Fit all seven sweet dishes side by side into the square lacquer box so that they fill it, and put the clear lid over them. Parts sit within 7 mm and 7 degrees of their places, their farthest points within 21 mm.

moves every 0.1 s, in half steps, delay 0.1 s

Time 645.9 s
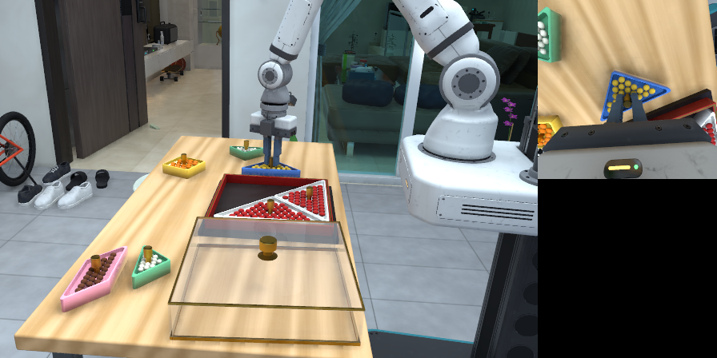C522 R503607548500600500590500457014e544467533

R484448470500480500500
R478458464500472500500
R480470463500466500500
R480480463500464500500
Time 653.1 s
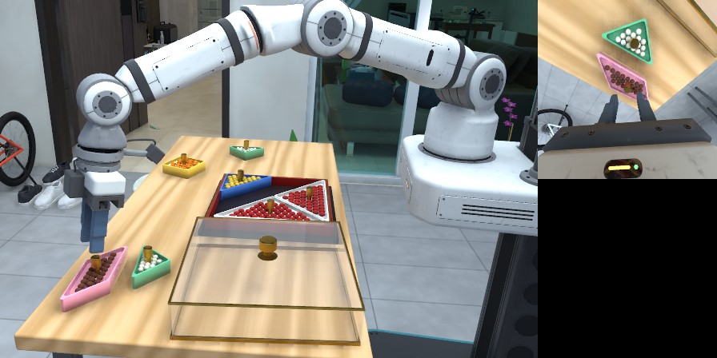C522 R432600419486599490561500420033e519516466

R504544501
R501538501
R500522500
hold
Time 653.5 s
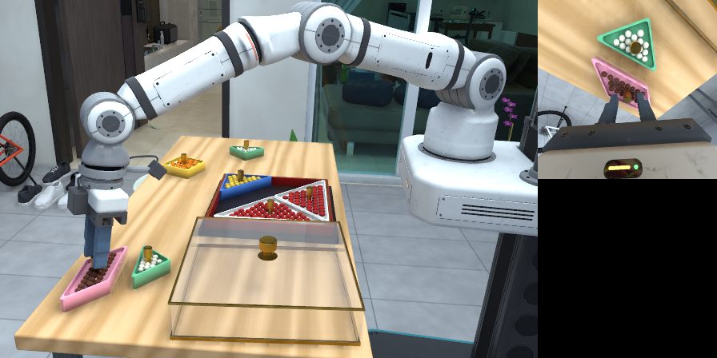C522 R433607419486599490561500420033e519519466

hold
R501500501500500500467
hold
hold
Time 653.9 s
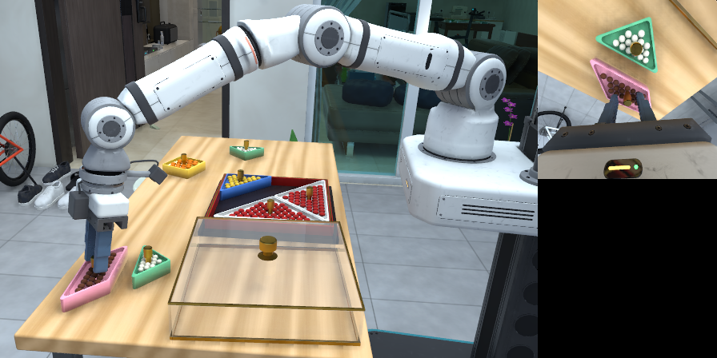C522 R433609419486599490561500420033e518520466

hold
R501498499
hold
hold
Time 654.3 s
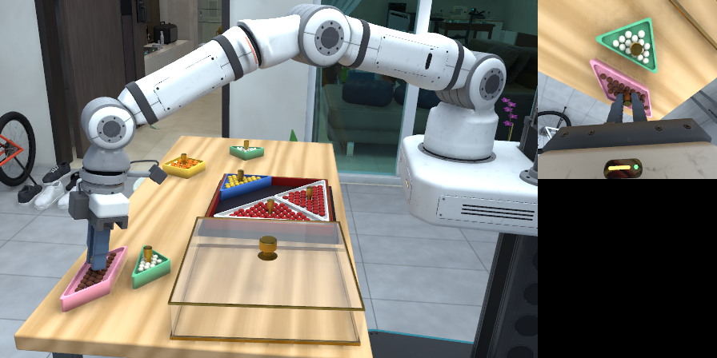C522 R433609419487599490561500420014e518520466

R500498500
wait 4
R500496500
hold
hold
hold
R501478501
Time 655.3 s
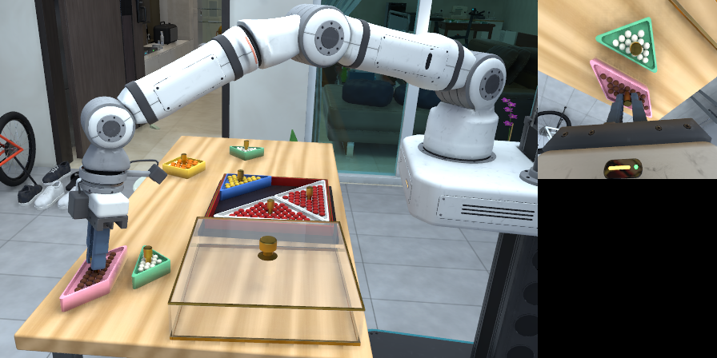C522 R433608419486599490561500420014e518520466

R505456507
R514428521
R527418538500502500500
R543428560
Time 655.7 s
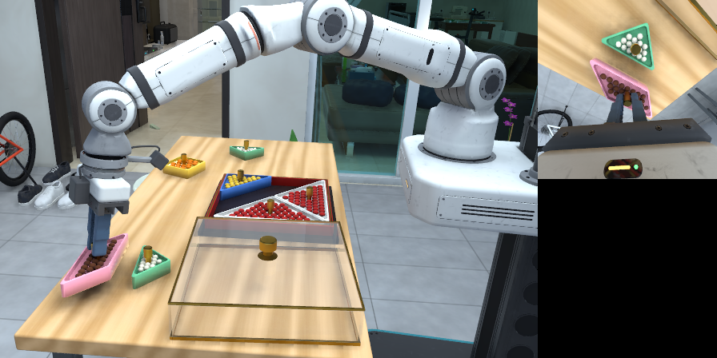C522 R434601420486599490561500420014e520512467

R556452578500502500500
R564476590500502500500
R566488594501504499500
R566494594501504499500
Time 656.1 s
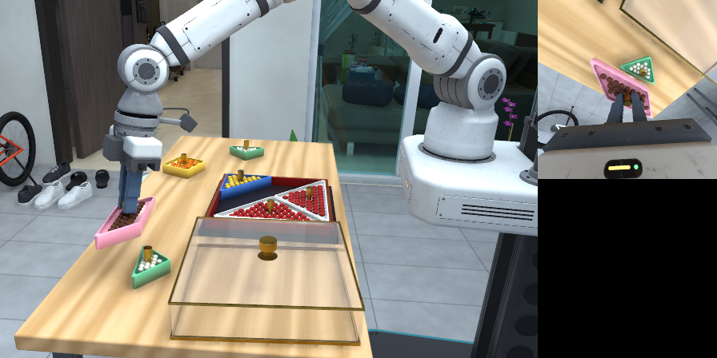C522 R446590438485598489559500419014e530484479

R566496591
R566496591500502500500
R566496594501504499500
R566496594
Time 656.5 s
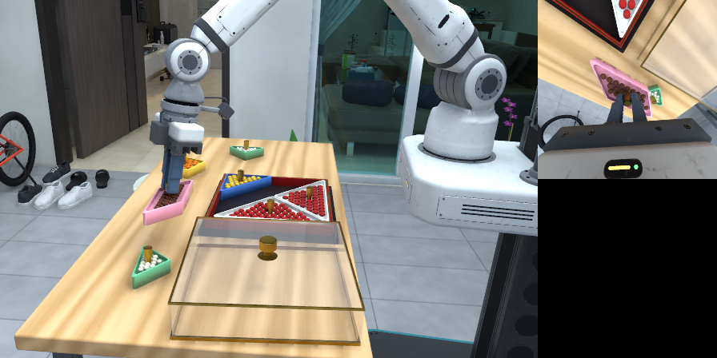C522 R458589455485598490557500418014e536474486

R566496591500502500500
R566498591500504500500
R564504590
R555518579
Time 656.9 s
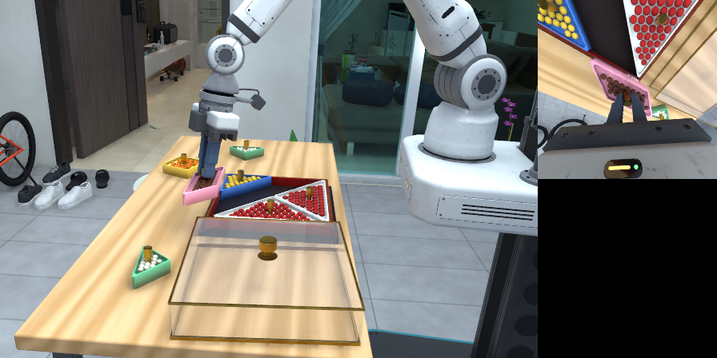C522 R472589475485598490555500417014e544465496

R543532563
R526532537
R511524515
R503514503
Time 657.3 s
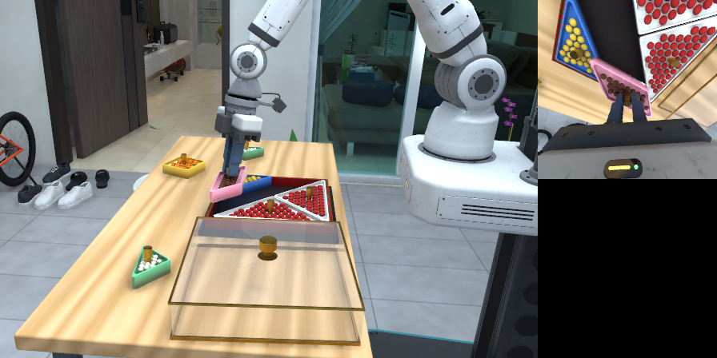C522 R481594489485598490555500416014e546462502

R500508500
R500502500
hold
hold
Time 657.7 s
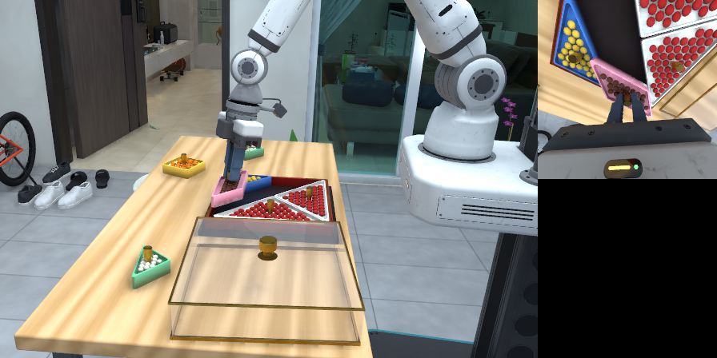C522 R482596489485598490555500416014e545464502

R500504500
R500512500
R500520500
R500524500
R499526499
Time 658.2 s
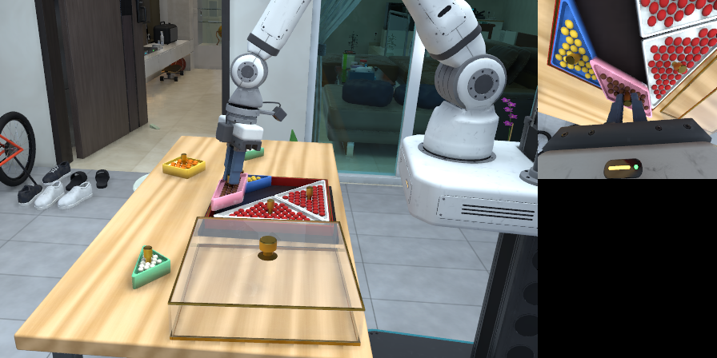C522 R481599489485598490555500417014e543465502

R499524499
R500520497
R499514499
R499508499
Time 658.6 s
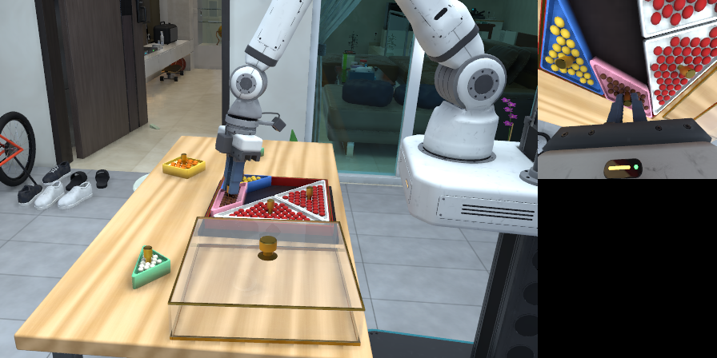C522 R481604489485598490555500416014e539468501

R500504500500500500519
R500502500
hold
hold
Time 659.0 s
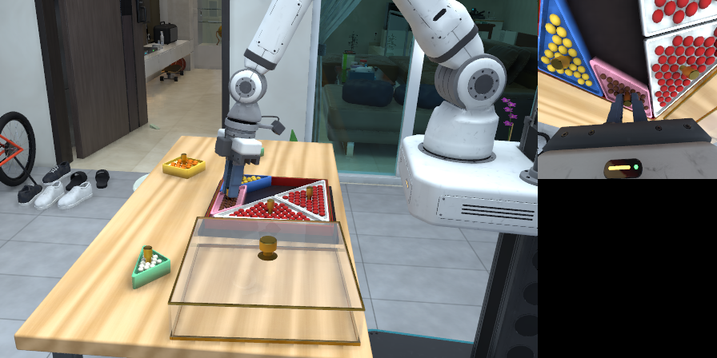C522 R481606489485598490555500417019e538469501

hold
hold
hold
hold
R500480500
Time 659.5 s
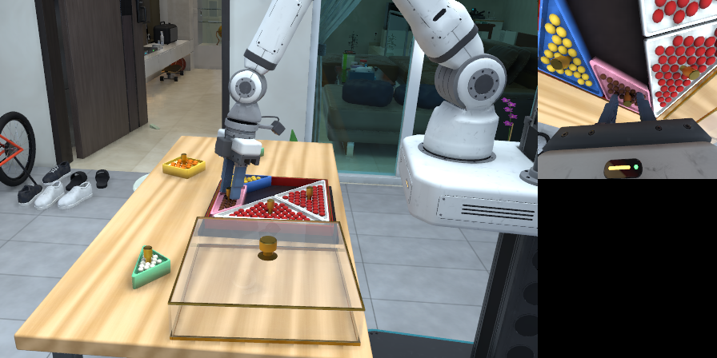C522 R481606489485598490555500417033e538469501

R500458503
R502432515500502500500
R502420531500504500500
R502428558501514499500
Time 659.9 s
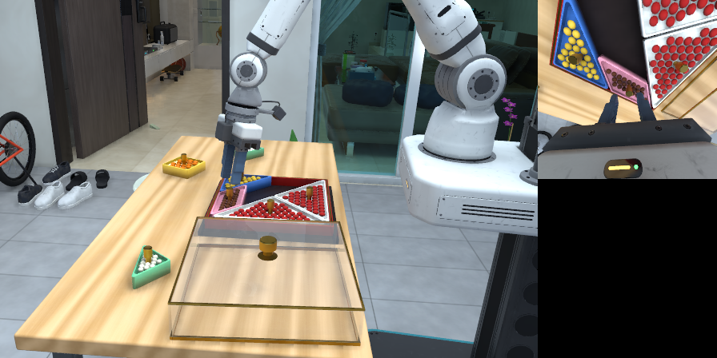C522 R481596491485598491554500416033e543464503

R503452583501524496500
R504480598503532494500
R504498603503536494500
R505508602503536494500
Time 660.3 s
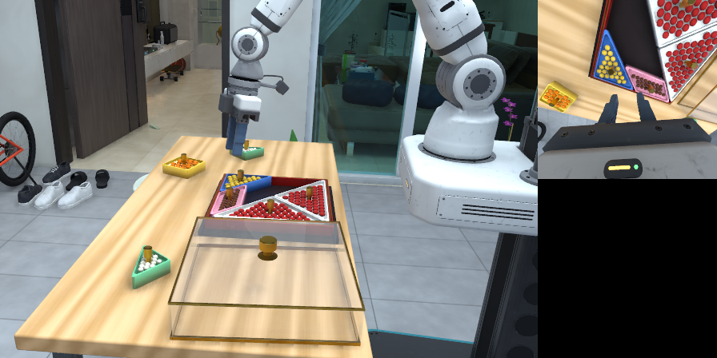C522 R481587508487599494538500407033e551459510

R505512602503536494500
R505512602503536494500
R505512602501538493500
R505512602501538493500
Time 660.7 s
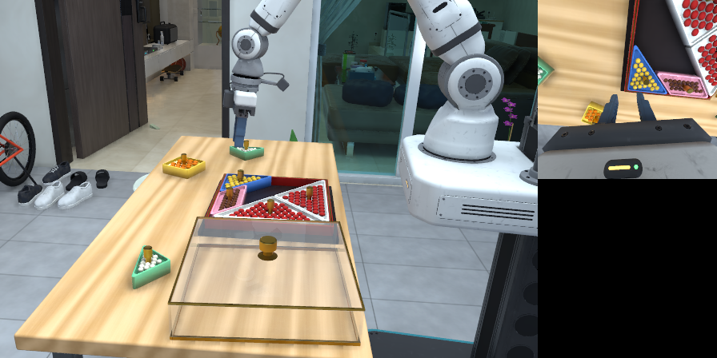C522 R482589530490599498512499401033e549461519

R504512600501536493500
R504512600501536493500
R507512600500536494500
R507512600500536494500
